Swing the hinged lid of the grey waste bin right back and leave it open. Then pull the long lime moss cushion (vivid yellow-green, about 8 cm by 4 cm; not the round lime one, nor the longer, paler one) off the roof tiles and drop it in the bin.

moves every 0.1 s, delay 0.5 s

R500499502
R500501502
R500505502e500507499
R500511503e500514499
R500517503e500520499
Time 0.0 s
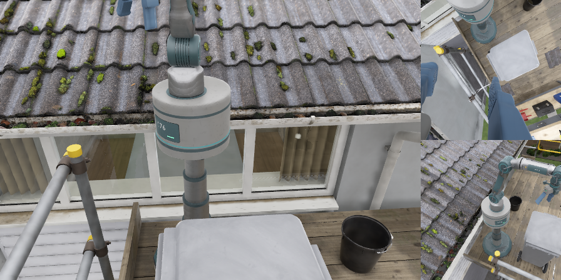C530 R462539456500600500575500434090e472489549

R500522502e500521499
R500524502e500521499
R500523502e500521499
R500520502e500521499
R500519502e500521499
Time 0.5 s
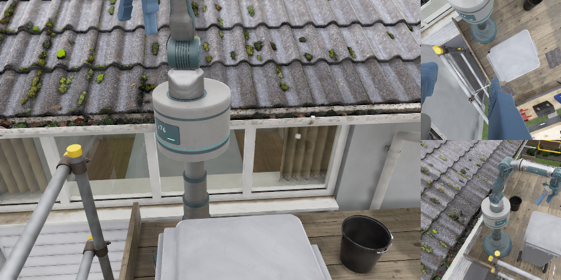C530 R462543456500600500575500434090e472491549

R500518502e500521499
R500518502e500521499
R500519502e500521499
R500519502e500521499
R500518503e500521499
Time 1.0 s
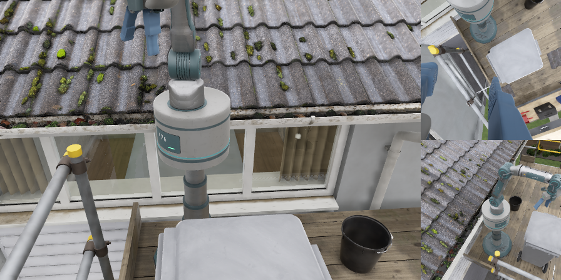C530 R462556456500600500575500434090e472503550

R500518503e500521499
R500520502e500521499
R499519502e500521498
R499518502e500521498
R500514502e500521498
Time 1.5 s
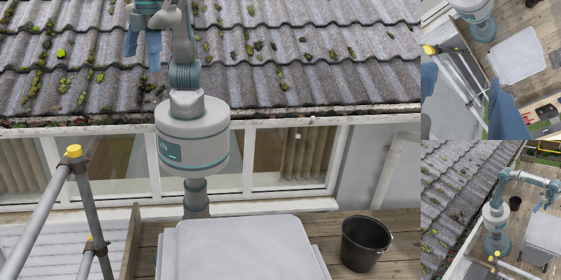C530 R462567456500600500575500434090e472514550

R500508502e500516498
R500502502e500508498
hold
hold
hold
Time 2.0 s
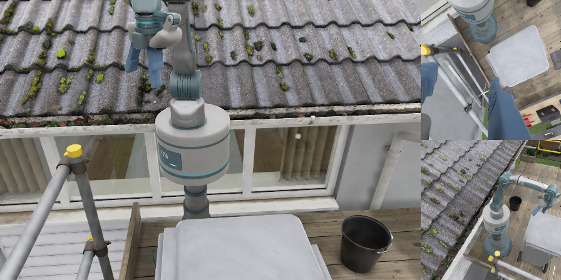C530 R462577456500600500575500434090e472525550

hold
R503502501500499501460
R506505499499498503460
R513511496499496506460
R519516493498494509500
R525521490497491512462
R527524490496490513500
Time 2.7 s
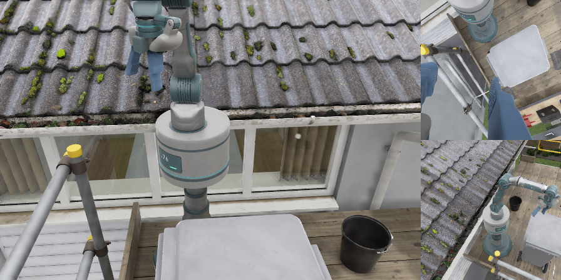C530 R462579456500600500575500434090e472529549

R528525490496489513500
R528524489495488513500
R529524489495488512500
R529523490495488511500
R529523490494487511500
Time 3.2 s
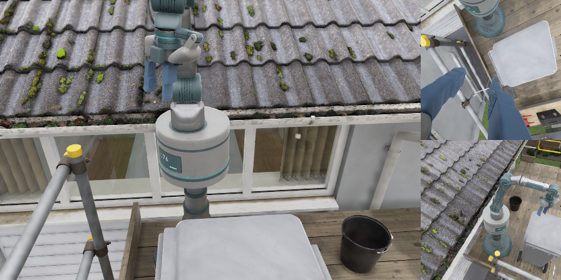C530 R470586452487599497581509441050e475529549

R529524490494486510500
R530524491495486510500
R530523491495486510500
R531524492495485509500
R531525493495485508500
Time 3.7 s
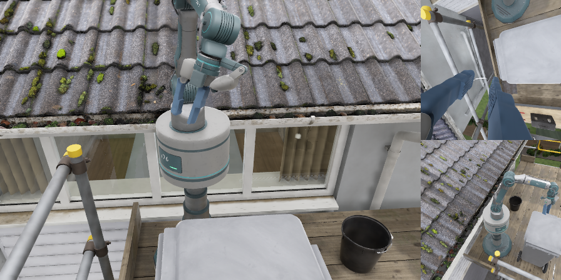C530 R486600446466593484587525458034e482530547

R532526494496485508500
R534526494496485507500
R535527495497485507500
R535528497497485507500
R537529498498485506500
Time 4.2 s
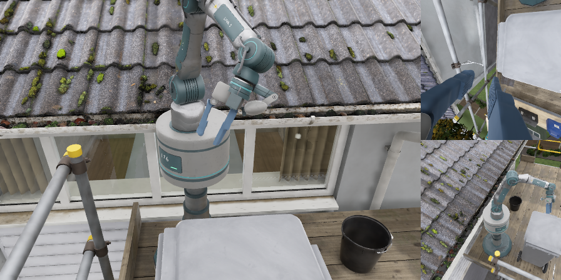C530 R502613440455582466589540479034e491532543

R538530499499485506500
R538531500499485506500
R539532501499486505500
R539532503500487505500
R540532504500488505500
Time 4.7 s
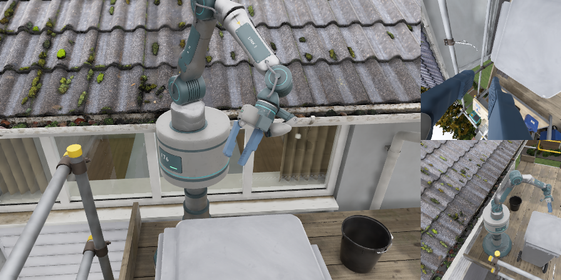C530 R521628436455573448585552500034e501536538

R539533506501489505500
R539534507501490505500
R539534508501490505500
R539534510501491505500
R538534512501492505500
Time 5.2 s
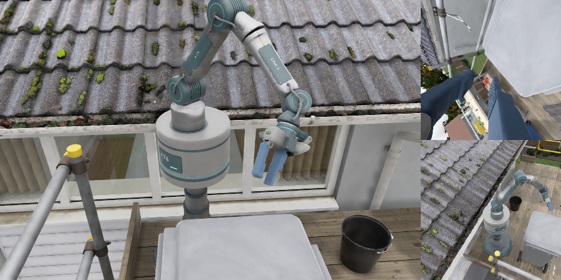C530 R542646435462568437576562521034e515545532

R537534513501493505500
R537534513500494505500
R537534514500494506500
R536535515500495507500
R535535516500495507500
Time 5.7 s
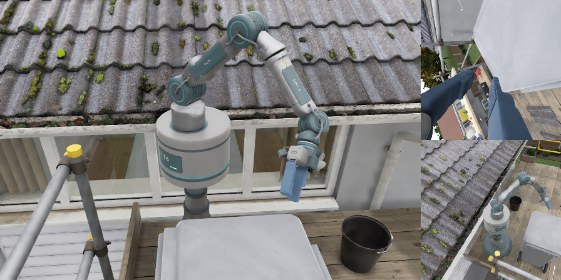C530 R563665438467565432564568535034e531558528

R533535517499496507500
R532535518498496508500
R531536518497496509500
R530536518496495509500
R527537518495496510500
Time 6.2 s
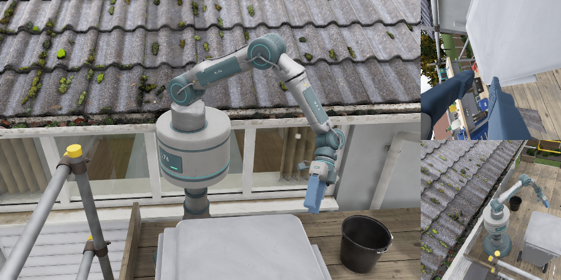C530 R583684445467562429551575542034e549576528

R521538516495497510500
R509539507495499510500
R498535496495500509500
R489527488496501506500
R485518485498501503500
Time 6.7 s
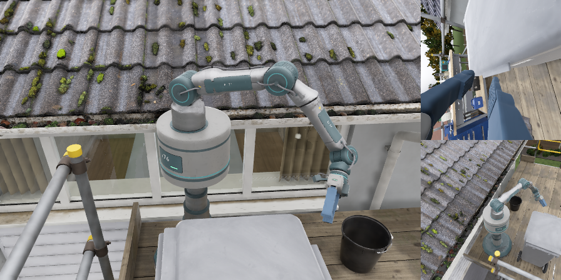C530 R601704454463553424535584542034e564603534

R488509488
R493504493
hold
hold
R498498500
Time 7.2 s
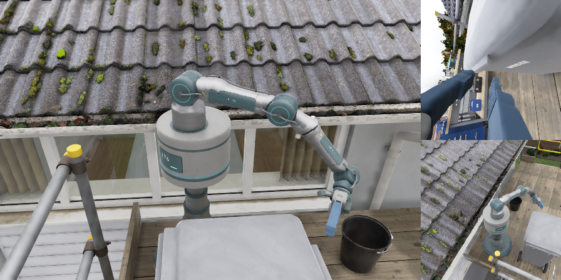C530 R605723456455540420520592535034e568636537

hold
R497498499
R493497496
R489497492
R486499487
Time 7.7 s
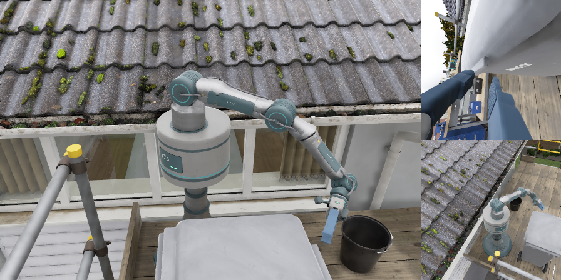C530 R602727453454539420519592534034e567639535

R486502483
R487506482
R488508482
R491506486
R492503490
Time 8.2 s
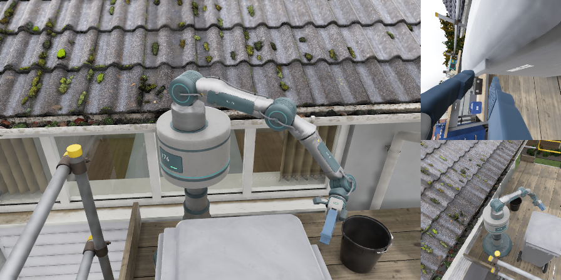C530 R600726451454539420519592534034e566637533

hold
R498499499
hold
hold
hold
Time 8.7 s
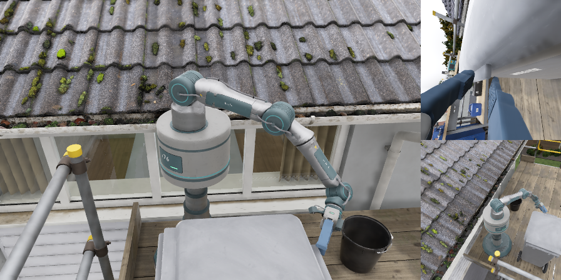C530 R594729442454539420519592534034e563639528

hold
R499497501
R498497501
hold
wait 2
R499498501500500500466
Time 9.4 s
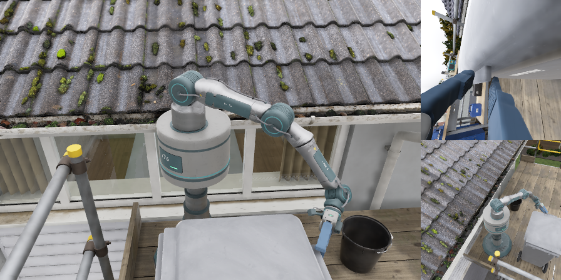C530 R593730440454539420519592534034e563640527

hold
hold
hold
R499500501500500500500
hold
R499497501501500499500
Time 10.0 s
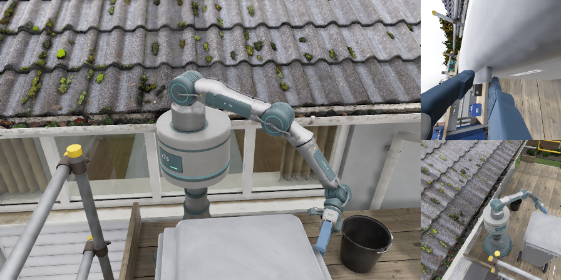C530 R593730440454539420519592534028e563639527

R498491500501500498500
R498478500501501496500
R497462500501503494500
R495450500501504492500
R493441500500505490500
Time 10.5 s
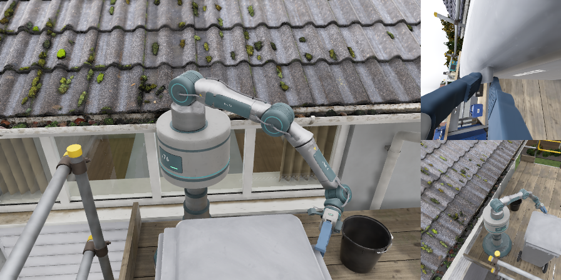C530 R593729440454538420519593532019e563640527

R490437499500505489500
R487437499501505489500
R484438499501505490500
R482439499501505490500
R479440499501505490500
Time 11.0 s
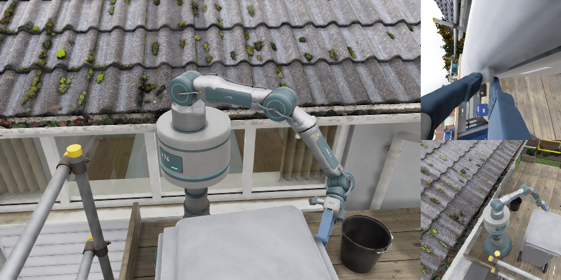C530 R592713440455541421530590530018e563622526

R476441498500504490500
R474442498500504490500
R471443498501504490500
R469445498501504490500
R467447498501504490500
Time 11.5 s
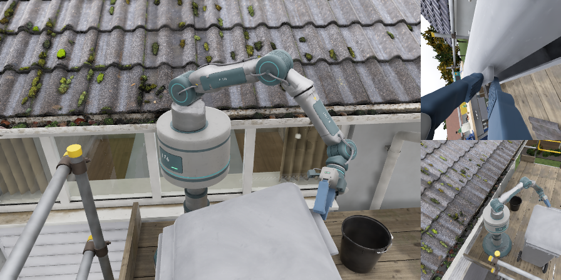C530 R585680439457550425550583526016e554588527

R464448497501503490500
R461449497501503490500
R459451497501503490500
R458454496501503490500
R456456496500503490500
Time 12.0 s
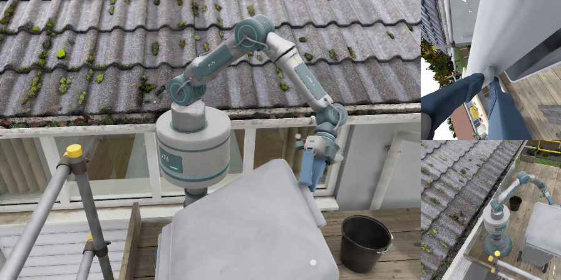C530 R570651438462558428567571521015e536560531

R454458496500502491500
R451460496501502491500
R449463495501503490500
R448465495500503490500
R447468495500502491500
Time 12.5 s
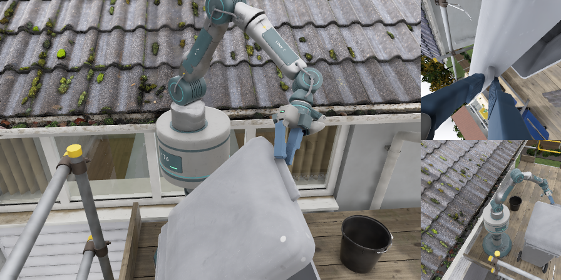C530 R549626437469566431581556517014e512540540

R445471494500502491500
R443473494500502491500
R442476494500502491500
R441479494500502491500
R441482493499502491500
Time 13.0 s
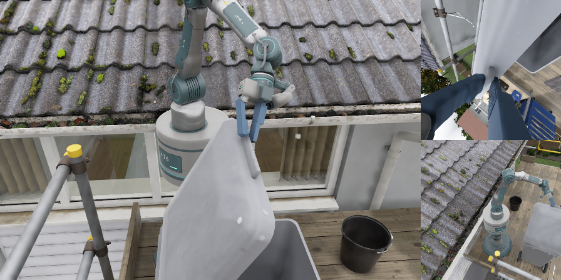C530 R522606435478571433591540513013e490529552

R440485493499502491500
R439488493499502491500
R439491493499502491500
R439494493499503492500
R438497493500504492500
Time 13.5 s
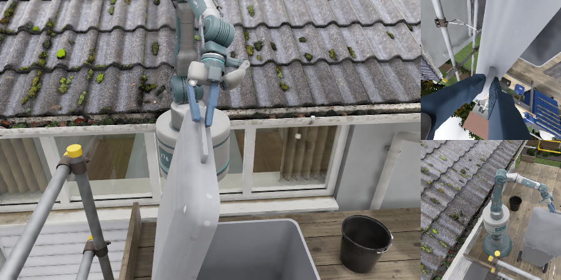C530 R492594433488575435597523509012e477526564

R437501493499505492500
R437504493499505492500
R438508492499505492500
R441509493499505492500
R446511493499505493500
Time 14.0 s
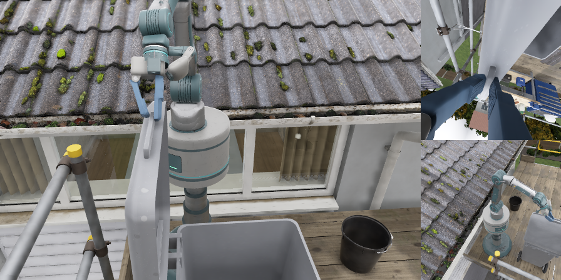C530 R460589431500576435600504505012e473526566

R453511493499504494500
R463510494499504495500
R471509495499504497500
R481507495499503498500
R490504496
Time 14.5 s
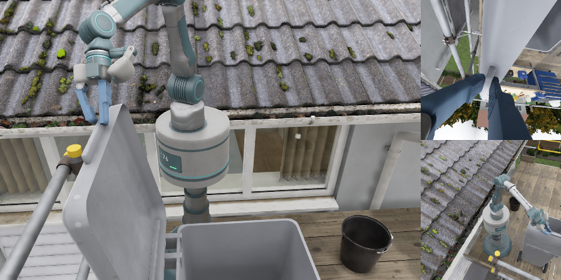C530 R428591429510574434599486500013e465528556

R496502496
hold
hold
R501498501500500500500
hold
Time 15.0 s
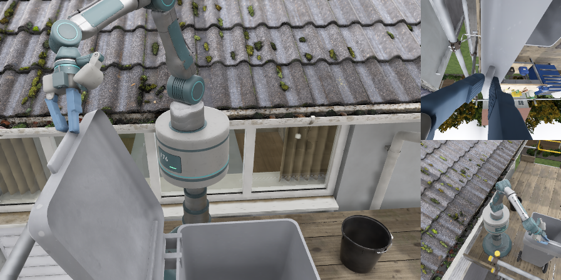C530 R412596428515573433597477497014e456531548

hold
hold
R501499500500501501530
hold
hold
hold
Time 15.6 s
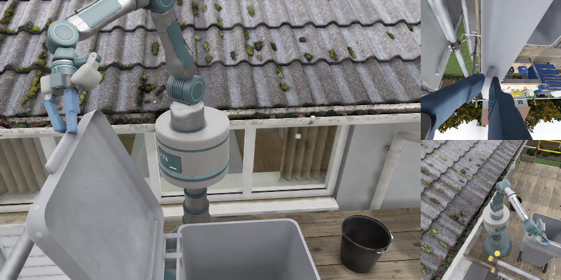C530 R411596427516573433597476497014e455531547

hold
R499495502500501501500
R497490502499502501500
R491477510499502503500
R484465522499503505500
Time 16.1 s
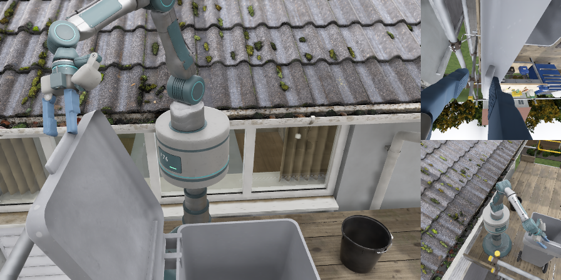C530 R411596427515573433597477496044e455531547

R473460536499505511500
R465464546500507517500
R460474551502508520500
R458484553503509522500
R457492554505508523500
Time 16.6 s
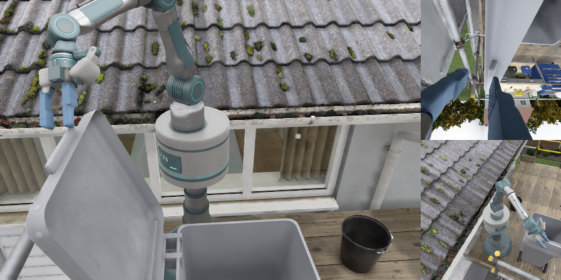C530 R408590429510573432598480494044e456530549

R459496557508507523500
R460499560510506522500
R462502562512506521500
R464504565514506519500
R466506566515506517500
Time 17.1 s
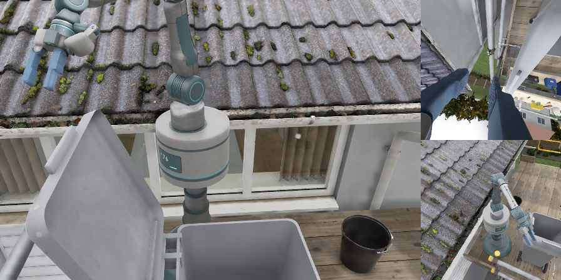C530 R388576454478572434597513481044e466526566

R468508568517506514500
R470510569518506512500
R472511570519506510500
R473512570520507508500
R475514571520507506500
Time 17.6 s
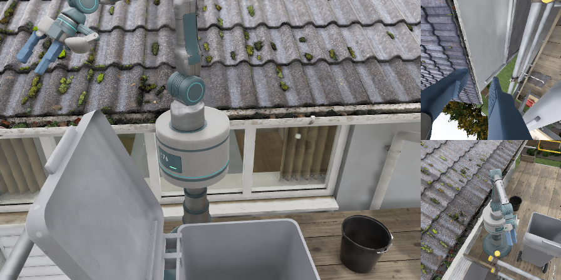C530 R368576487445568451583551478044e476525577

R477515572520507504500
R480516573521507503500
R482516574521507501500
R485517574520507499500
R487517574520507497500
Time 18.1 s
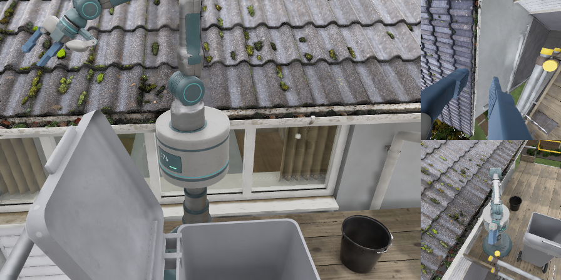C530 R352582523429567480570571491044e481526580

R489518574519507496500
R490520573519508494500
R493521573518508493500
R494521573517508491500
R497521574516509490500
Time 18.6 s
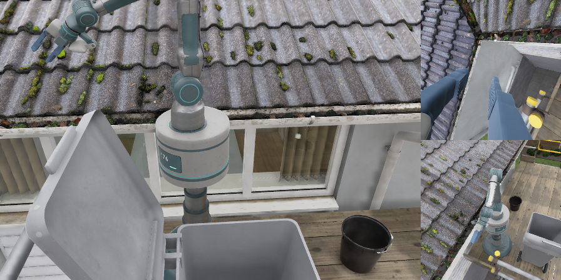C530 R342590561427567512568572509044e479525577

R499522573516509489500
R501522572515509488500
R502523572514509487500
R503524571513509487500
R504525571513509487500
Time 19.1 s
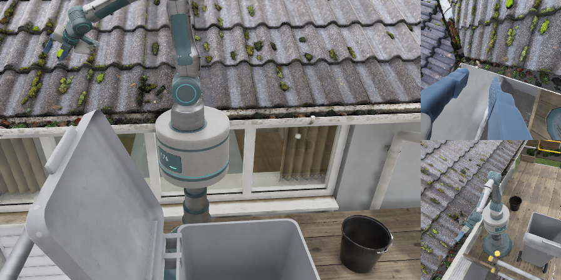C530 R336601600439568542579558521044e467526575

R505526570512509486500
R506528569511509486500
R507532567510508487500
R507535566509508488500
R506538564507507489500
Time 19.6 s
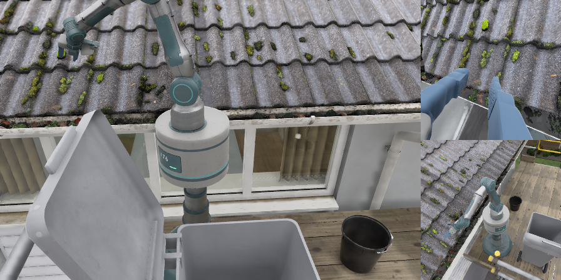C530 R336614638463566566592533518044e447529580

R505542561506506490500
R504545554505505493500
R503545547504503495500
R503540538502501497500
R502534529
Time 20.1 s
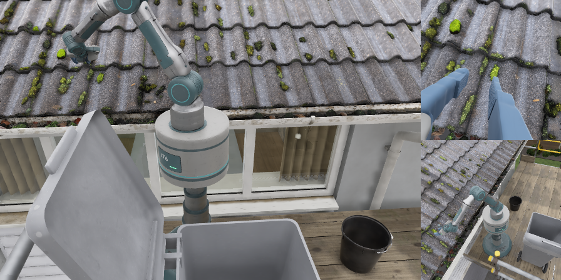C530 R338630674489559580599508507044e423540592

R502523518
R501514509500500500500
R501506503
hold
R502500500
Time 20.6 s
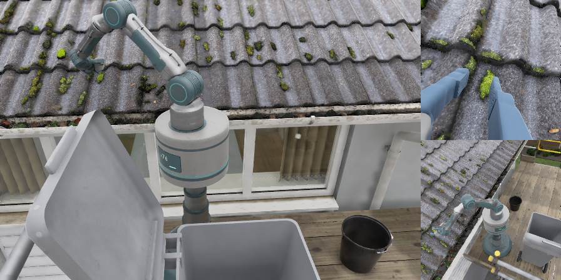C530 R339652700501555584600497501044e407558609

hold
hold
hold
hold
R504499499
hold
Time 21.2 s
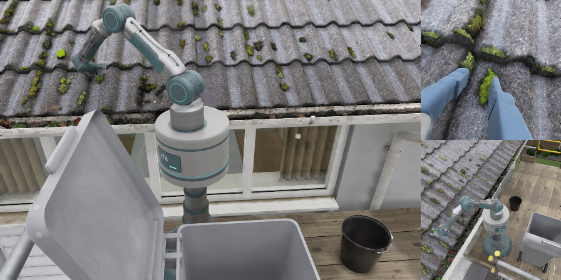C530 R339658704501555584600497501044e404564613

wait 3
R504499501
R506498501
R507498502
R507498502
R508499502
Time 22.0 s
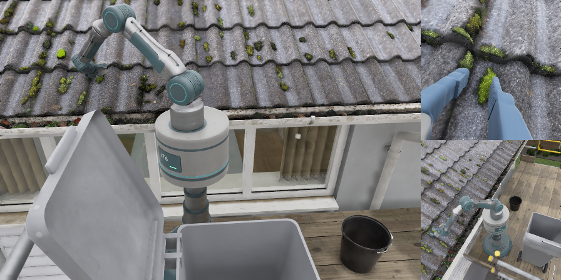C530 R339658703501555584600497501044e404563613

R507500502
R506501502
R505502502
R503502502
R502503502
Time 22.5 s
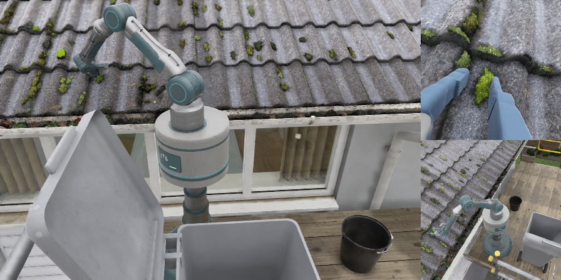C530 R341658704501555584600497501044e405562613

R502504502
R502504502
R501503502
R501504502
R502504502
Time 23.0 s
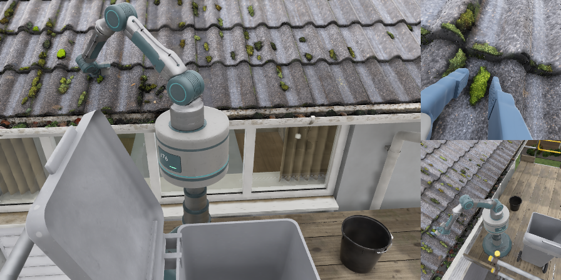C530 R343659705501555584600497501044e406562614

R502499500
hold
hold
hold
hold
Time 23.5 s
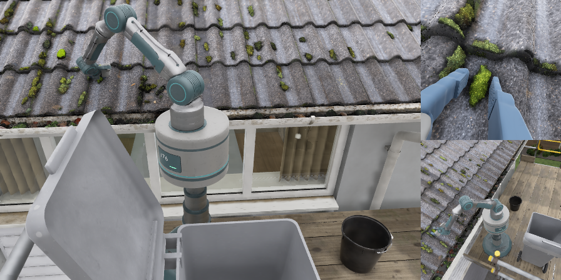C530 R343662706501554584600497501044e405564615

hold
hold
R500501501
R498503502
hold
hold
R498503502500500501475
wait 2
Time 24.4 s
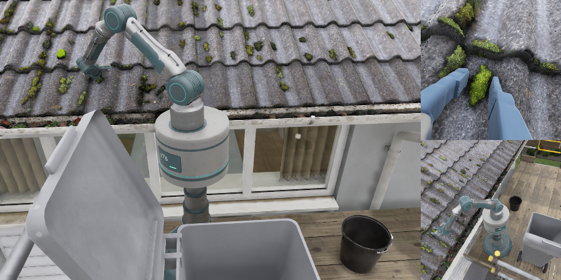C530 R343662706501554584600497501044e404564615

hold
hold
R499501500
R499498498
R500492494
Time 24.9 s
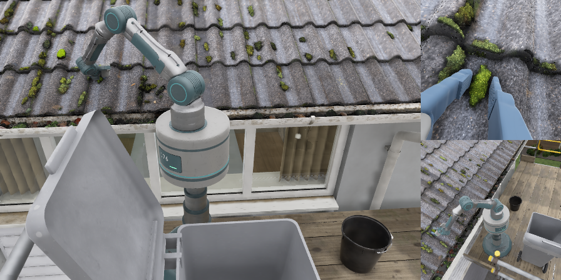C530 R343662706502554584600497500029e404565615

R502485489
R503477485500500500500
R504473482
R503475483
R502480486
R502489493500500500490
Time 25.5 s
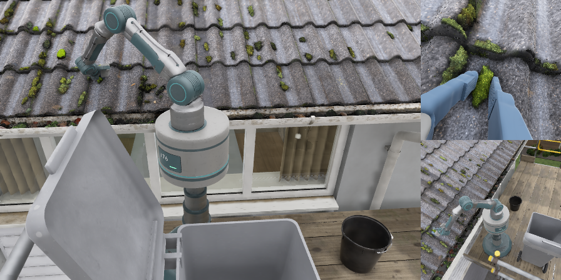C530 R342661705501554584600497501027e404564614

R502496498
hold
hold
hold
hold
